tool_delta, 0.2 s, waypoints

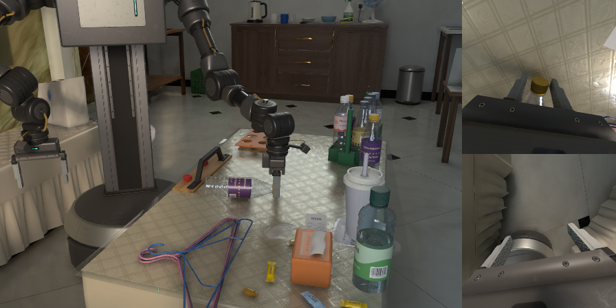R -542 484 1134, 0 100 0, -97 0 -24, 110. L 134 557 1218, 0 100 0, -11 0 -99, 46. Base. Camera 584, 0 34 94, 100 1 0

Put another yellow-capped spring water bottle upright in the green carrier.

R500500500 L500500500499499500481 B500500500
